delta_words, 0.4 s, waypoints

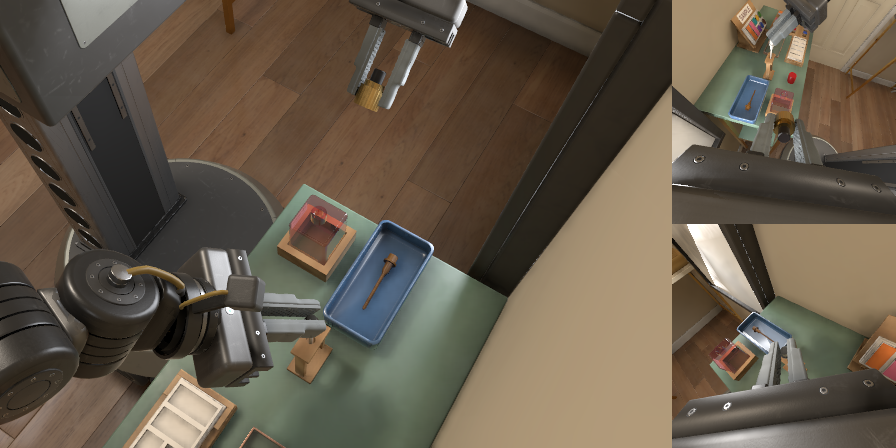R 3 601 215, 76 62 22, 27 0 -96, 11. L 67 558 460, -36 64 -68, -89 -1 46, 26. Camera 1597, 4 88 47, 100 -5 0

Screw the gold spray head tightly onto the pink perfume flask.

R right 3 up 49 away 30 ccw 8 close 11 L right 0 close 10
